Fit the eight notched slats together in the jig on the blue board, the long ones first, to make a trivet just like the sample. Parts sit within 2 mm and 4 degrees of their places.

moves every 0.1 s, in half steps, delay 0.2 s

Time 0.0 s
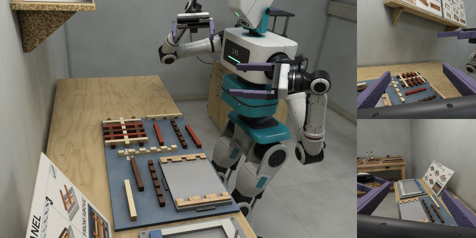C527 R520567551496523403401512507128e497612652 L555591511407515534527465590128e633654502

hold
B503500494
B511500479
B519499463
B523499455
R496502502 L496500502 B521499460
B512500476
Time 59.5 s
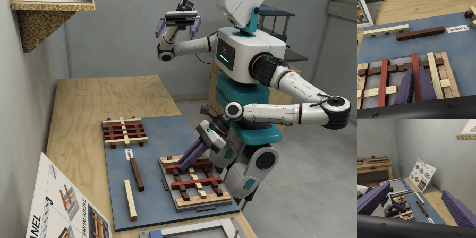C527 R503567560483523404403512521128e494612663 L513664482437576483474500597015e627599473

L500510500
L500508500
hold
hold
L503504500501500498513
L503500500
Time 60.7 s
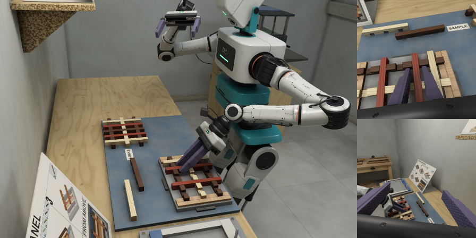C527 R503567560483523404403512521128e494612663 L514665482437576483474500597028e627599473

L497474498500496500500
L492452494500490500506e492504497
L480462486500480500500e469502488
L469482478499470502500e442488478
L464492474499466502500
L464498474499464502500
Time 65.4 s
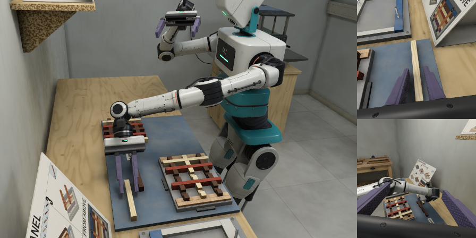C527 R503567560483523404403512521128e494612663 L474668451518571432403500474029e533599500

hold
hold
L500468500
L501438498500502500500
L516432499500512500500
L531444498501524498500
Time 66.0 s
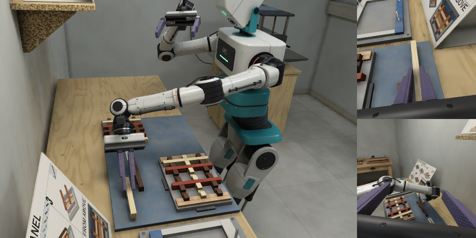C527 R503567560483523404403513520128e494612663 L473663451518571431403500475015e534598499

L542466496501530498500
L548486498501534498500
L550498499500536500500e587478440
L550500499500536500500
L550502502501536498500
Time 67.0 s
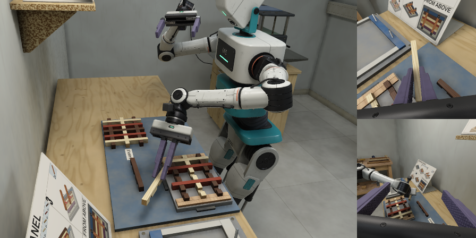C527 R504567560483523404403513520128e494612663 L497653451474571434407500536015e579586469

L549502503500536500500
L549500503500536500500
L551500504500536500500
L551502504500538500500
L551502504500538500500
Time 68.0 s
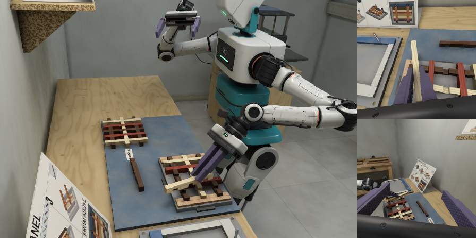C527 R504567560483523404403513520128e494612663 L526653454438571467453500588015e640605481

L532514503500524500500
L518522503500514500500
L507520500
hold
hold
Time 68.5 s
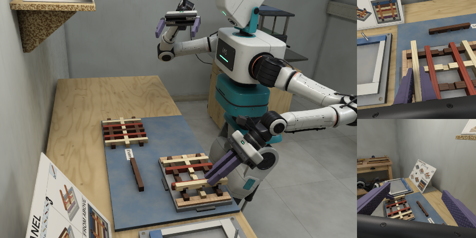C527 R503567560483523404403513520128e494612663 L535657455432571482474499596015e652605491

hold
L499504502
L499508502
L497510500
L498510499
L500510500
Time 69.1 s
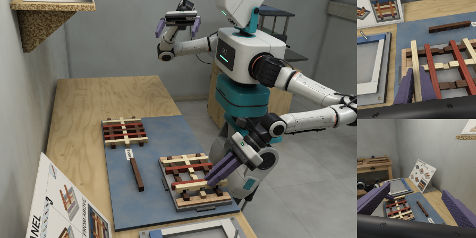C527 R503567560483523404403512521128e494612663 L535658455432571482474500597015e652605491

L502510501
L500510500
L501510498
L501510498
L500510500
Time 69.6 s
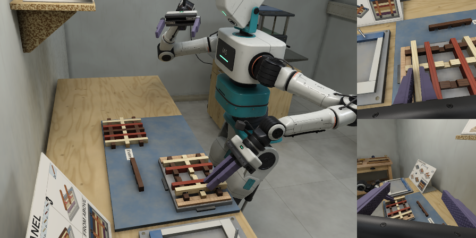C527 R504567560483523404403512520128e494612663 L534661455432571482474500596015e651605490

L500510500
L500510500
L500510500e499510502
L500510500e497510500
hold
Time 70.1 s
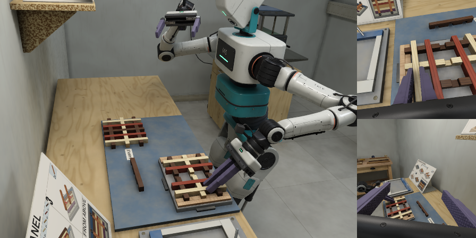C527 R503567560483523404403512521128e494612663 L535664455432571482474500597015e651605490

hold
hold
hold
L500504500500502500513
L500500500
hold
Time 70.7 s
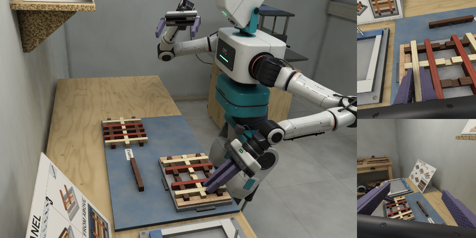C527 R504567560483523404403512521128e494612663 L534664455432571482474500597015e651606490

hold
hold
hold
L500498500
hold
hold
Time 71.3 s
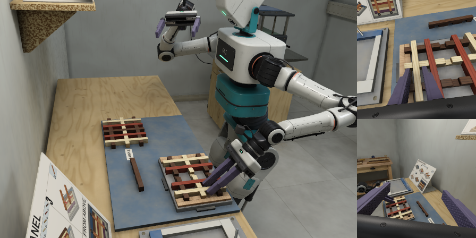C527 R503567560483523404403512521128e494612663 L534664455432571482475500597028e651606490

hold
L496476502500494500500
L488454503501488498510
L473466507500480497500
L459488510498470499500
L451496510500464500500e444512455
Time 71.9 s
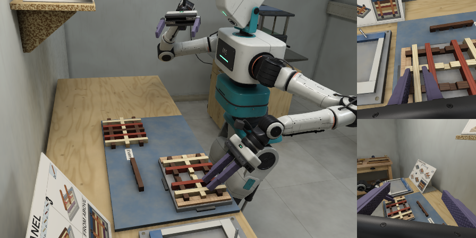C527 R504567560483523404403512520128e494612663 L533659456433571479470499595028e651605490

L451498510502462501500
L453498511502462501500
L456498510500464500500
L456498510500464500500
L456500513500462500500
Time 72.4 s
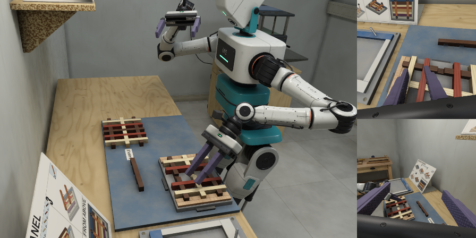C527 R504567560483523404403512521128e494612663 L521657459443572459441500581038e633605477

L456500513500462500500
L456500513500464500500
L456500513502464501500
L458500514503464500500
L457500516501464498500
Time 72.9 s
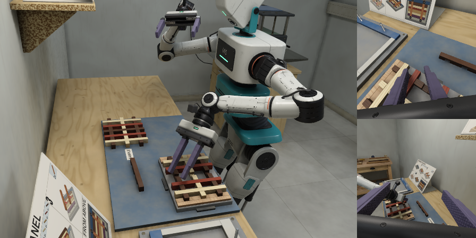C527 R503567560483523404403512521128e494612663 L508657462461571442417500556038e599591467

L457500516500464500500
L456500517500464500500
L458500517500464500500
L458500517500464500500
L458500517502464501500e417500551
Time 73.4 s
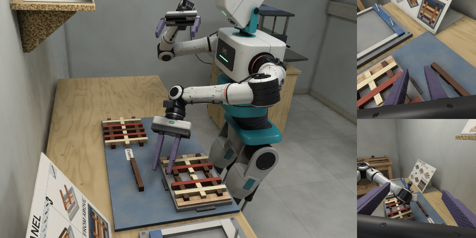C527 R503567560483523404403512521128e494612663 L496657466484572432403500523038e567584473

L457500519502466501500e424498554
L457498519500466500500e429508558
L461502516500468500500
L464506516499470502500
L473512510499478502500
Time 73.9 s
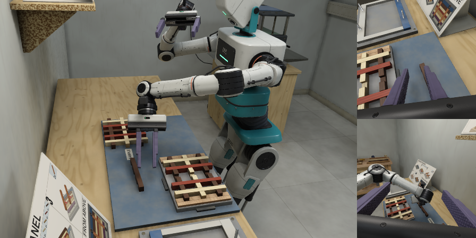C527 R504567560483523404403512521128e494612663 L485657470509572431401501488038e544585488

L485516507500488500500
L494512501
L497502500500500503500
hold
hold
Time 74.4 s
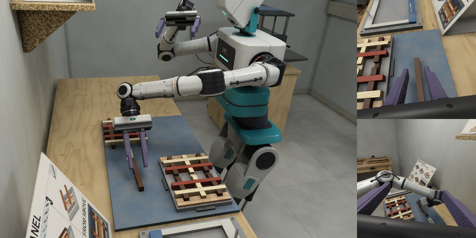C527 R503567560483523404403512521128e494612663 L479660473521572434404501471038e534590499

L501514496
L501530491
L503536490
L503534492
L502526494
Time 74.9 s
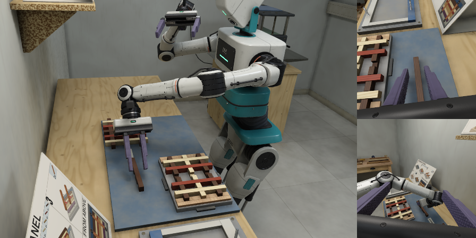C527 R504567560483523404403512521128e494612663 L479663472520572434404500471038e534592498

L502518494
L501510498
hold
L500500500
L500500500500500500462
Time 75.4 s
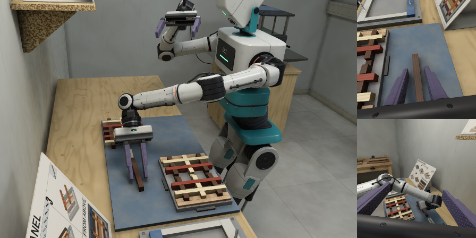C527 R503567560483523404403512521128e494612663 L479669471520572434404500471038e534595498

hold
hold
hold
hold
hold
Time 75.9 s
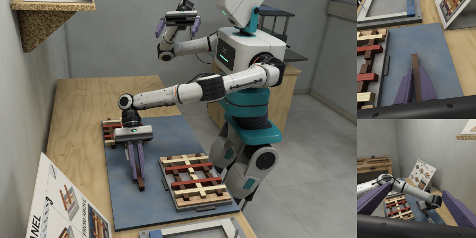C527 R503567560483523404403512521128e494612663 L479669471520572434404500471015e534595498

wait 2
L500470500
L500442500500502500500
L508436499500512500500
L521446495498524499500
L525464493498530499500
L525482496501532498500
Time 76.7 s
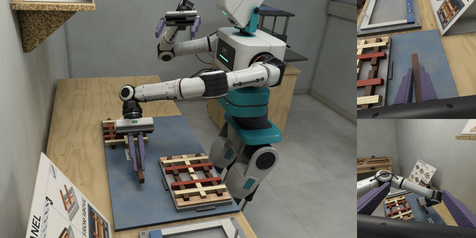C527 R503567560483523404403513520128e494612663 L480660471517572433403500475015e537589495

L526494499501534498500
L527498497500534500500
L527500497500534500500e560486461
L526500499501534498500
L527500500501534498500
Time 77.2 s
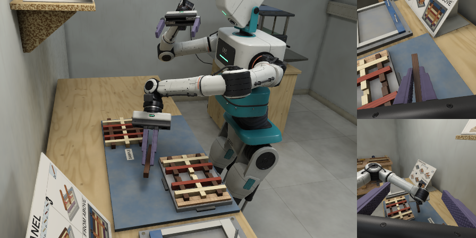C527 R503567560483523404403513520128e494612663 L487654470495572431400500507015e553583481

L527500500500534500500
L527500500500534500500
L527500500500534500500
L527500500500534500500
L526500501501534498500
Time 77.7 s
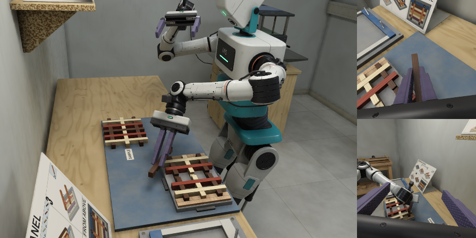C527 R504567560483523404403513520128e494612663 L495654470472572436408500540015e572583471

L528502503501534498500
L528500503500534500500
L529500501500534500500
L528500503500534500500
L528500503500534500500
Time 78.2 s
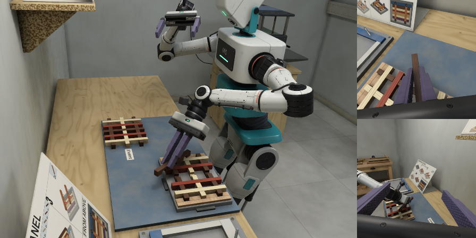C527 R503567560483523404403513520128e494612663 L502654470453572449427500568015e597590467

L529500504500536500500
L529500504500536500500
L529502504500534500500
L527506504500532500500
L525510503500528500500
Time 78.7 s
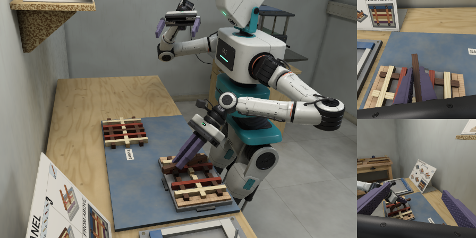C527 R504567560483523404403513520128e494612663 L510654471439572468453500588015e623601472

L519516501500520500500
L510522500500512500500
L504516501
hold
hold
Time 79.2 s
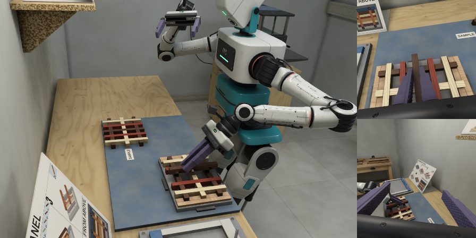C527 R504567560483523404403513520128e494612663 L516658472433572482474500597015e636604478

hold
hold
L497504500
L497508500
L500510500
L500510500
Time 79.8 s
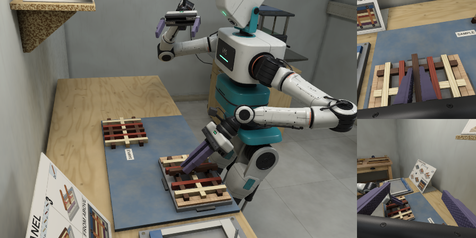C527 R504567560483523404403512521128e494612663 L516659472433572483475500597015e636604478

L500510500
L500510500
L500510500
L500510500
L500510500
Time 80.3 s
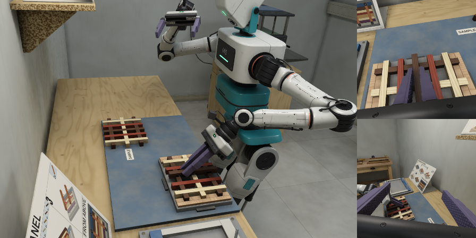C527 R503567560483523404403512521128e494612663 L516662472433572483474500597015e635604478

L500510500
L500510500
L500508500
L500510500
L500510500
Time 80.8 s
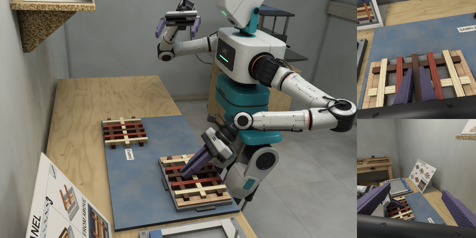C527 R503567560483523404403512521128e494612663 L516665472433572483475500597015e635604477

hold
hold
L500504500500500500513
L500500500
hold
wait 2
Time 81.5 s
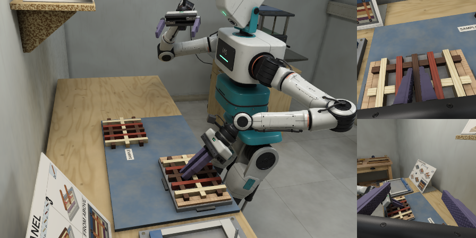C527 R503567560483523404403513521128e494612663 L516665472433572482474500597015e635604477

L500498500
hold
hold
hold
L500474500
L502448501
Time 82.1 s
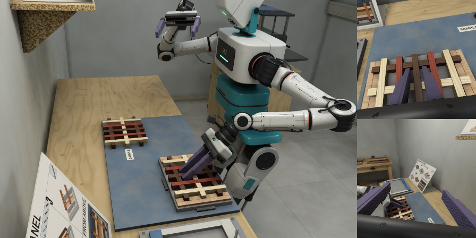C527 R503567560483523404403512521128e494612663 L516665472433572482474500597028e635604477

L510428503e515506510
L517418504501500498540e516512512
L523422506500500500540
L527434507500500500540
L524450505500500500540
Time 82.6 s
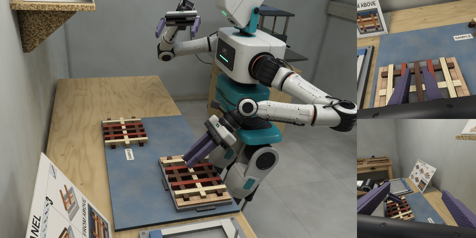C527 R504567560483523404403513520128e494612663 L518650473433572483474500597028e638605479

L517464504500500500530
L508482503
hold
hold
hold
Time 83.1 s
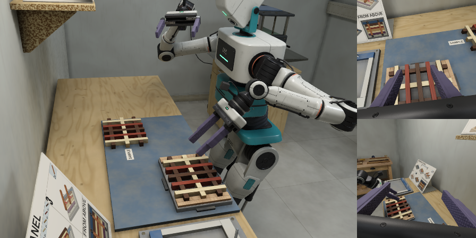C527 R504567560483523404403513520128e494612663 L523638474433572482474500597068e641606482

hold
hold
hold
hold
hold
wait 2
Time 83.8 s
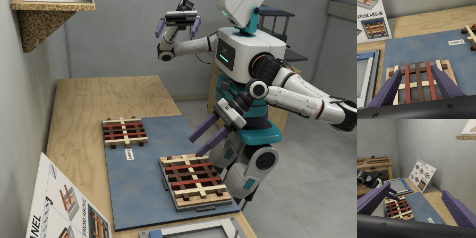C527 R503567560483523404403512521128e494612663 L523638474433572482474500597075e641606482

hold
hold
hold
hold
hold
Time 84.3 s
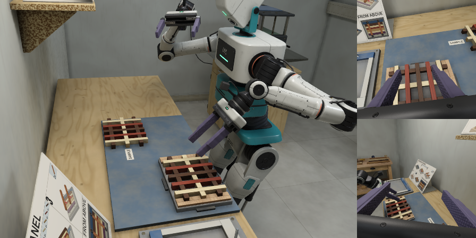C527 R503567560483523404403512521128e494612663 L523638474433572482474500597075e641606482

done
